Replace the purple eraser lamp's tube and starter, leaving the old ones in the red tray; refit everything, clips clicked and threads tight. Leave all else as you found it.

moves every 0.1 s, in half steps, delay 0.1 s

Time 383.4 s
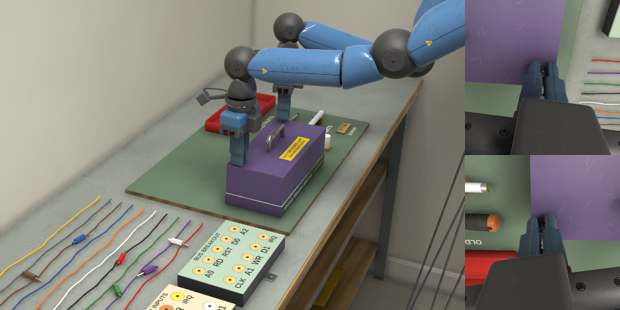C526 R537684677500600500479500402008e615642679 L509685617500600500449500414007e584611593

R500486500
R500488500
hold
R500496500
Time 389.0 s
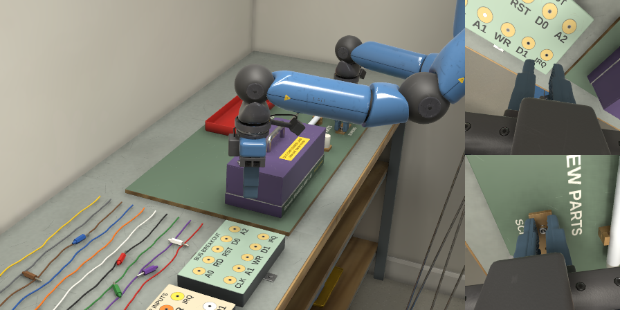C526 R582711721500600500409500541020e647646676 L514679571500600500499500600019e594625571

hold
R500488500
R500470500500502500500
R494454490500508500500
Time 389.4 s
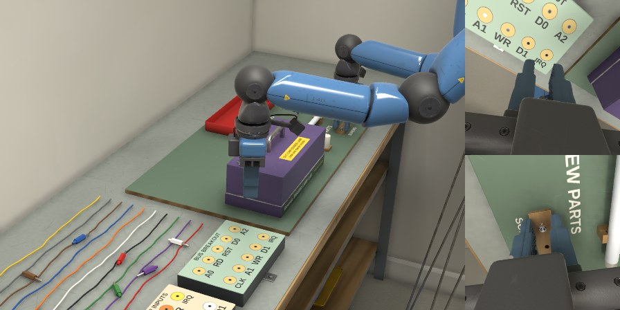C526 R582709721500600500409500541021e647646676 L514679571500600500499500600019e594625571

R482442470500518500500
R467442450500524500500
R452450430500526500500
R443458420500528500500
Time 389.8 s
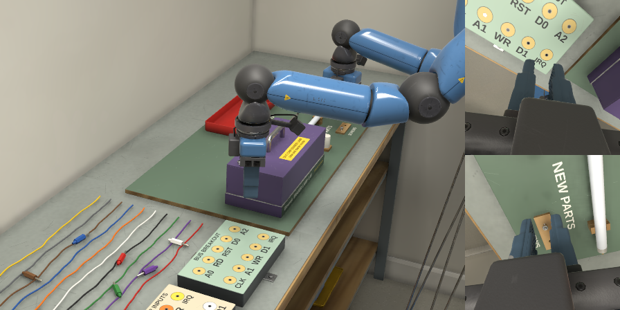C526 R576697713500600500415500553021e647646676 L515679571500600500499500600019e594625571

R440460417500528500500
R442460415497528500500
R443460417497528500500
R443460417498528501500
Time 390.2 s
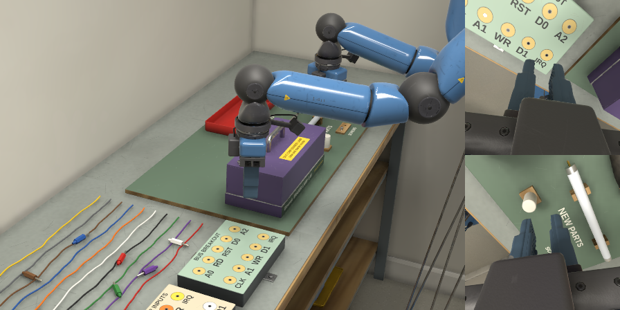C526 R563688694500600500429500570021e641646679 L514679571500600500499500600019e594625571

R442460415498528501500
R439460415498528504500
R439462415498528507500
R439466415497528508500
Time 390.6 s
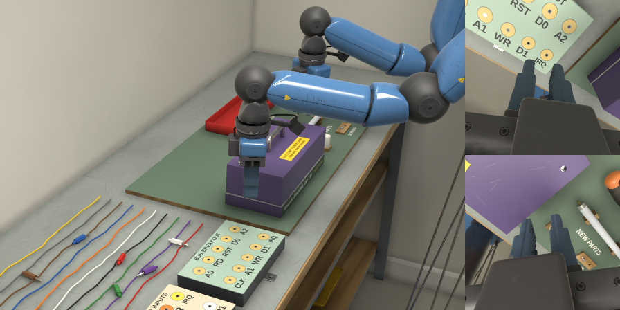C526 R550679675498600501446498584021e629645679 L514679571500600500499500600019e594625571

R438472414497528505500
R439476412496528501500
R439482412497528497500
R439490412499528493500
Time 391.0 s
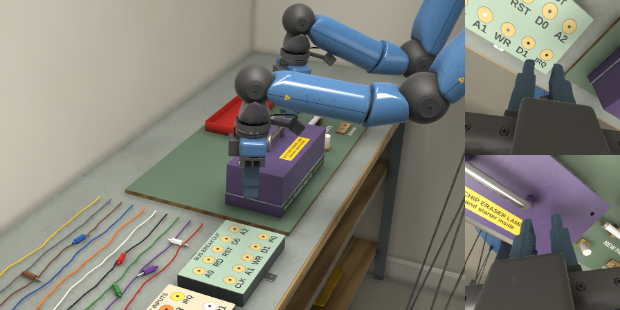C526 R537673656496600500465499594021e615642674 L515679571500600500499500600019e594625571

R440498409499530493500
R440504409499530496500
R439510412499528498500
R442516415500528500500
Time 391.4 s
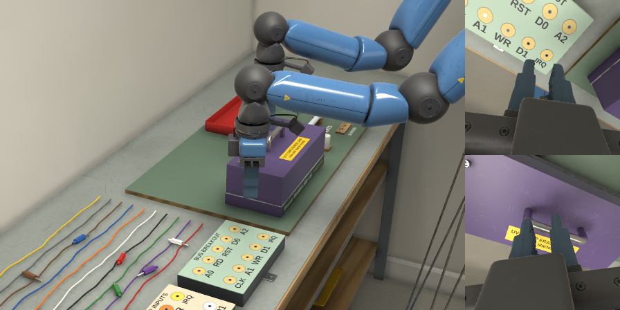C526 R523673636501600500487500599021e598633664 L514679571500600500499500600019e594625571

R445522418498526501500
R452522430498522501500
R462520448498518501500
R475514469500512503500
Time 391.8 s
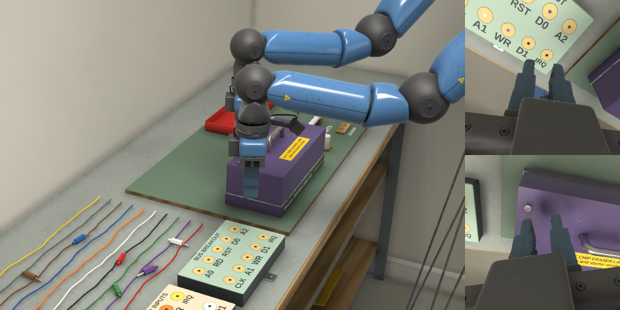C526 R511678619501600500506500600021e585621653 L514679571500600500499500600019e594625571

hold
R500500500
hold
hold
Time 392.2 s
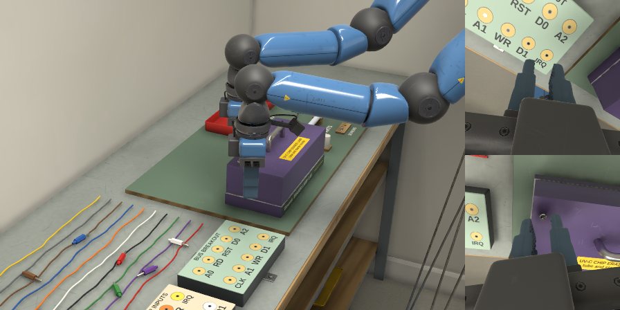C526 R509679616500600500509500600021e581617650 L514679571500600500499500600019e594625571

hold
R498516501
R498532501
R498532501
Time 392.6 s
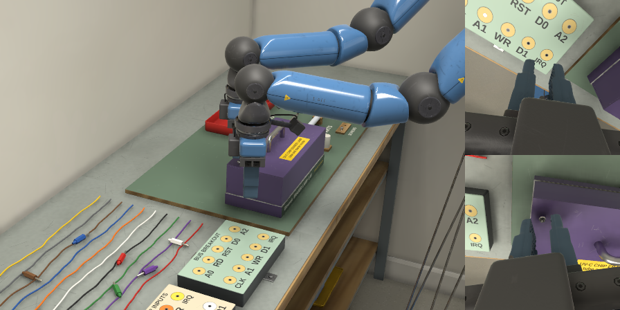C526 R509682616500600500509500600021e581617650 L514679571500600500499500600019e594625571

R500524500
R500512500
hold
hold
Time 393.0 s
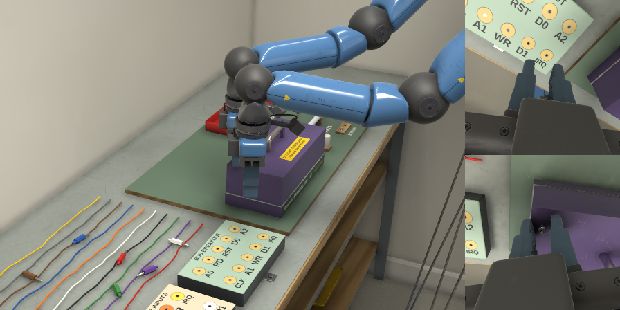C526 R509686617500600500509500600021e581616650 L514679571500600500499500600019e594625571

R500500500500500500479
hold
hold
hold
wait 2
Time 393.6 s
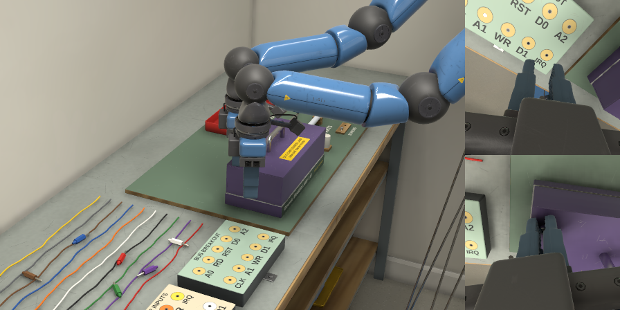C526 R509686617500600500509500600008e580616650 L514679571500600500499500600019e594625571

R502500499500492500500
R502500499500452500500
R500500500500408500500
R501500502500388500500
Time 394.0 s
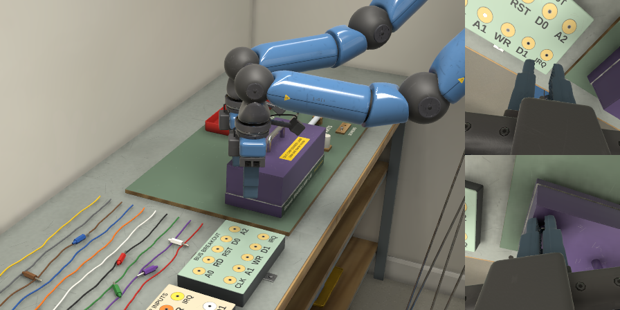C526 R509686616500600500483500599008e580616650 L514679571500600500499500600019e594625571

R501500502500386500500
R501498502500386500500
R501498502500386500500
R501500502500386500500
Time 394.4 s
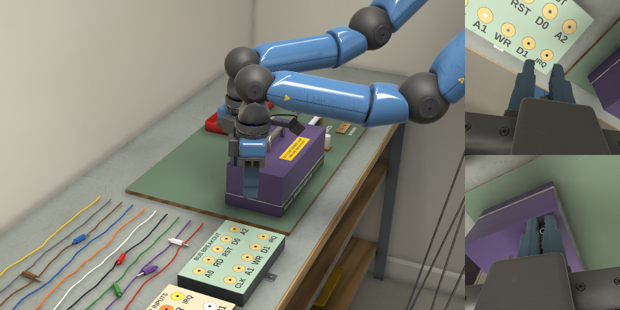C526 R509686616500600500413500550008e581616650 L514679571500600500499500600019e594625571

R500500500500386500500
R498498501500386500500
R498498501500394500500
R498498501500434500500
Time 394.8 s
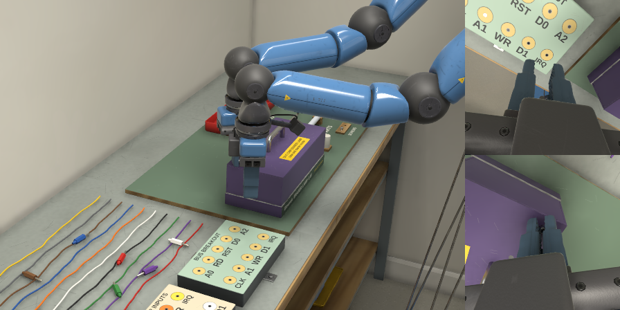C526 R509686616500600500406500467008e580616650 L515679571500600500499500600019e594625571

R498496501
R498492501501496502500
R498492501
R498490501
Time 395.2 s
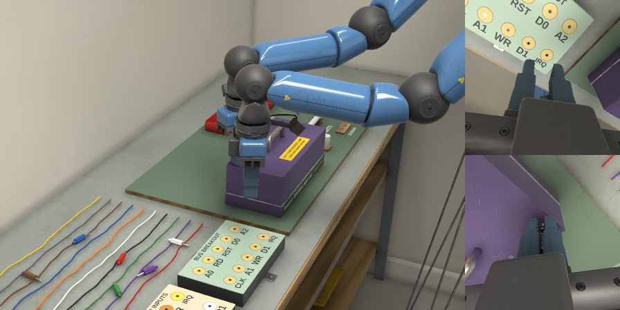C526 R509685616500600500414500448008e580616650 L514679571500600500499500600019e594625571

R500490500
R500488500
R503488500
R500488500
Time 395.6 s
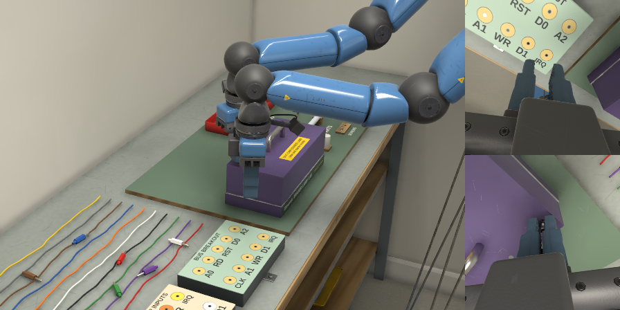C526 R509683617500600500414500449008e581616650 L514679571500600500499500600019e594625571

R500490500
hold
hold
hold
R507484508500504500500
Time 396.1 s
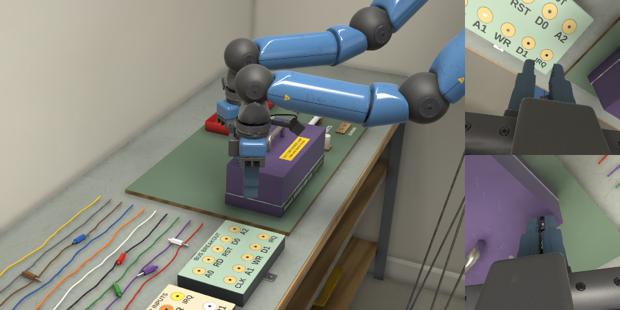C526 R509681617500600500414500449008e581616650 L514679571500600500499500600019e594625571

R514470519500510500500
R531468545500514500500
R545472567500516500500
R554474580499518498500
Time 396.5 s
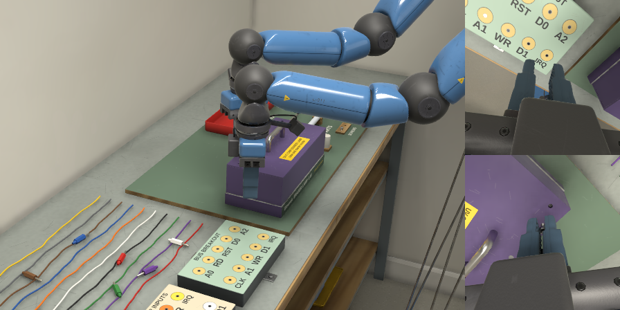C526 R512676621500600500411500454008e585622654 L514679571500600501499499600019e594625571

R557472583499518498500
R555478585500518503500
R555486585500520506500
R555494585498522507500
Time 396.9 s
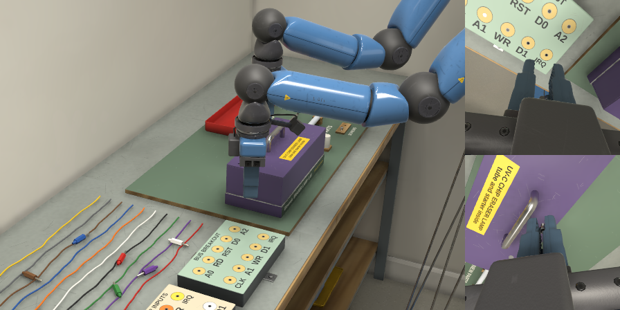C526 R524671639498600499406498467008e598633664 L514679571500600500499500600019e594625571

R555502585498520510500
R555514585500520506500
R557522583500520500500
R555530582500520494500
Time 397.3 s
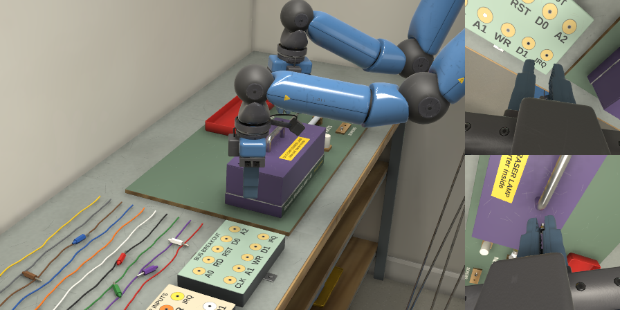C526 R536671658492600498402492482008e614642674 L514679571500600501499499600019e594625571

R555536582503520492500
R556538579504518489500
R557538578501518489500
R554538577500518494500
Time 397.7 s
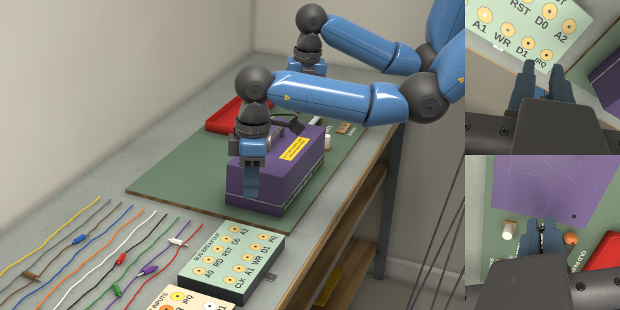C526 R549679676497600499400497497008e627645679 L514679571500600500499499600019e594625571

R553538579502520499500
R554538580502520499500
R553538579502518499500
R553538579503518500500
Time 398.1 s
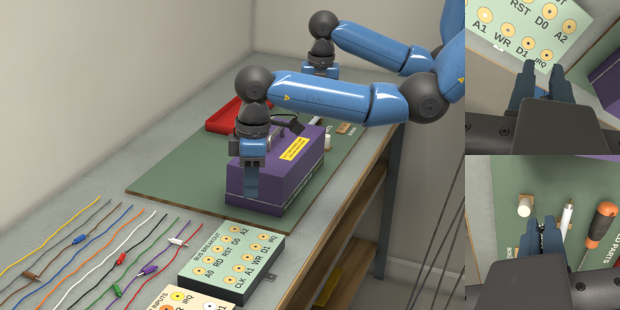C526 R561687694500600499401500512008e638646680 L514679571500600500499499600019e594625571

R553538579503518500500
R553538579500520500500
R553536579500520500500
R551536577502518499500
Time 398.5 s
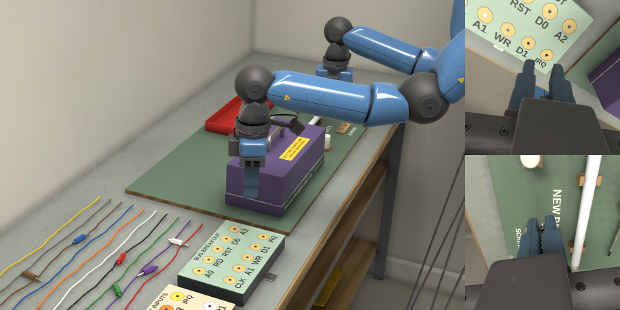C526 R573696711500600499404500527008e645646678 L514679571500600501499499600019e594625571

R549534574503516500500
R540528558503514500500
R526520539502510499500
R511510519
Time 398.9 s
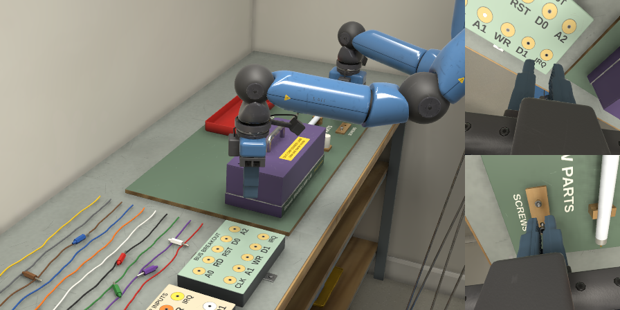C526 R584703726500600499408500539008e646646676 L514679571500600500499500600019e594625571

hold
hold
R500498500
R500500500
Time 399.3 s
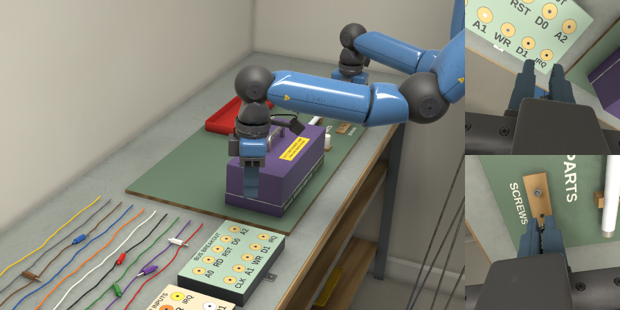C526 R585705729500600500409500540008e645646676 L514679571500600500499500600019e594625571

R500512500
R500522500
R500520500501502502500
R500516500
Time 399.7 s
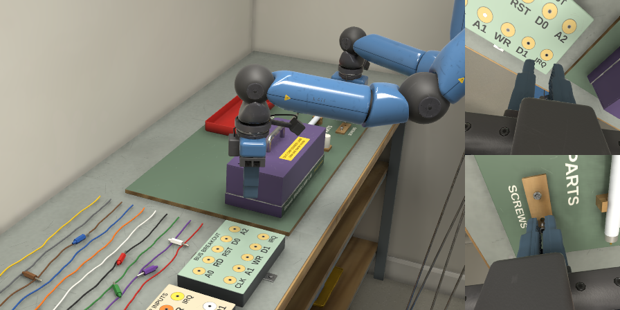C526 R585708729500600500409500541008e645646676 L514679571500600500499500600019e594625571

R502514499500500500500
R502512499
R500506500
hold
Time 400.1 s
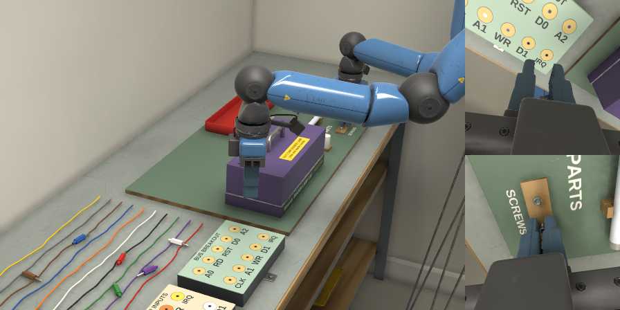C526 R585711729500600500409500541008e645646676 L514679571500600500499500600019e594625571

R500500500
hold
hold
hold
R500500500500500500527
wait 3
